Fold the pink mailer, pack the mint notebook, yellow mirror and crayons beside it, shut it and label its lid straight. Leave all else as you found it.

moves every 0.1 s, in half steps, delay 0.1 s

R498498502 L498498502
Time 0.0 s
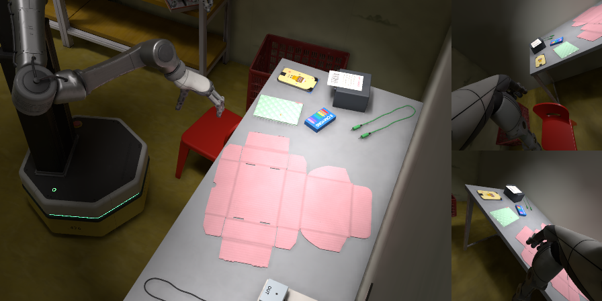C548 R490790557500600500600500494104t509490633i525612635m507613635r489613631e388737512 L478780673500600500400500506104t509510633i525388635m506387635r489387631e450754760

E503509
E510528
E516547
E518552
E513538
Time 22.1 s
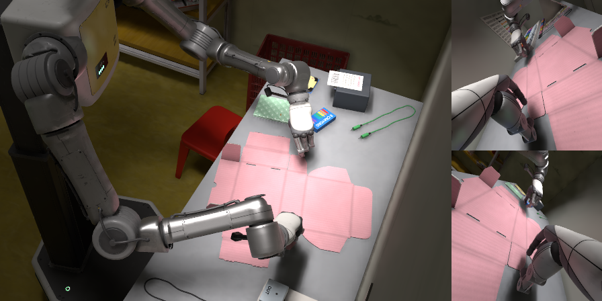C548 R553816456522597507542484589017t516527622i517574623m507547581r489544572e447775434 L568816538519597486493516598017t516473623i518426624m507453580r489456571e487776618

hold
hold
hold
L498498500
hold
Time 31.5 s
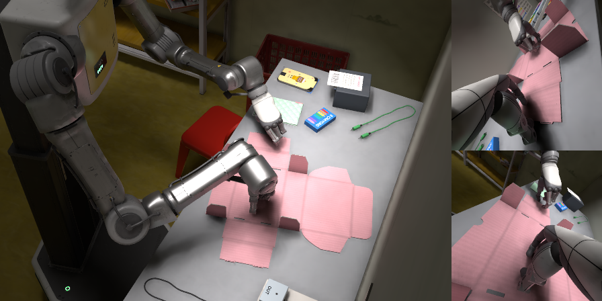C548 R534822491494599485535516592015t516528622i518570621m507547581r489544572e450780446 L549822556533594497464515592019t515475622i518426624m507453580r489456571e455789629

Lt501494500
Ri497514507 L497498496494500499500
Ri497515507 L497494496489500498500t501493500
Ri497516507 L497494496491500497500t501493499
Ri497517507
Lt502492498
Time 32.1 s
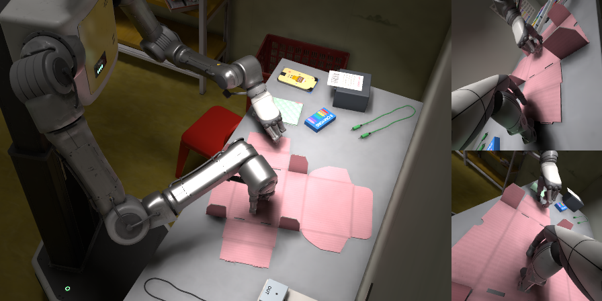C548 R534822491494599485535516592015t516528622i518570622m507547581r489544572e450780445 L549821556534594493465520591019t515474623i518426624m507453580r489456571e453789630

Ri497517507
Ri497518507 L499496494496500499500
Ri496518507 L497490496485500495500t502491497
Ri496519507 L498484498474500490500
L498486498478500492500
Lt502490497
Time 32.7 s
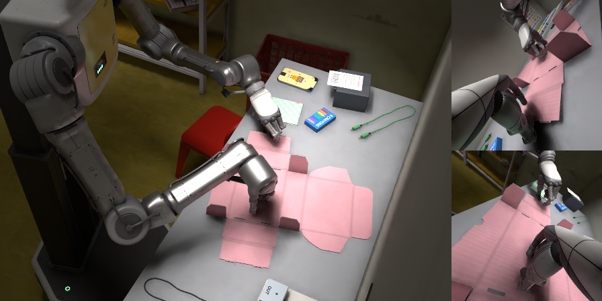C548 R534822491494599485535516592015t516528622i518571622m507547581r489544572e450780445 L549819556539590481466533588018t516474623i518426624m507453580r489456571e450789634

Ri496520506
hold
Ri496521506 L498494490t502490497
L498470490496500499500
Ri496521506 L498446488494500499500
L497444482494500499500
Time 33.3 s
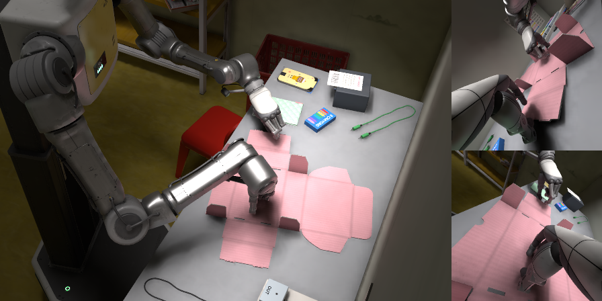C548 R534822491494599485535516592015t516528622i518571622m507547581r489544572e450780445 L549815556540589479467535587016t516472622i518426624m507453580r489456571e450788635

Ri496522506 L496456478
L496462478t501494499
L496464478t501497500e507506481
L496466478498504500500t499505502
L494466477494510503500t499507502
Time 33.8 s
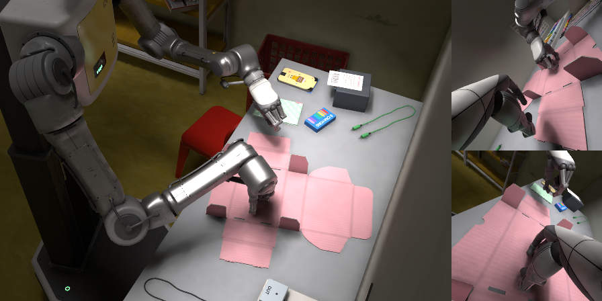C548 R534822491495599486535515592016t516528622i518573622m507547581r489544572e450780445 L548804551540589477467537587009t517465620i518426624m507453580r489456571e452789632

L494468477494514503500t499506502
L495470474494514503500
L495472472492514503500
L493476473489514504500t500501500
L493478473488514502500
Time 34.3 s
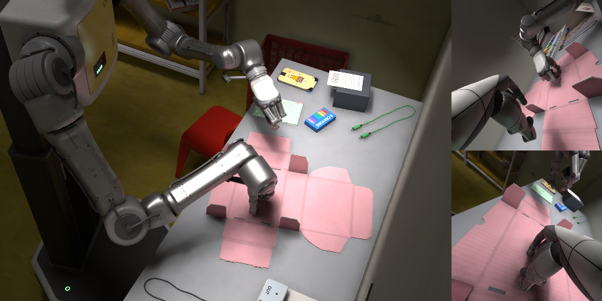C548 R534822491495599486535515592016t516528622i518573622m507547581r489544572e450780445 L546796544535588468476542588016t516472622i518426624m507453580r489456571e460785634

L495478472490514502500
L493480471490514502500
L492484469488514502500
L492486467489514504500
L492486465489514504500
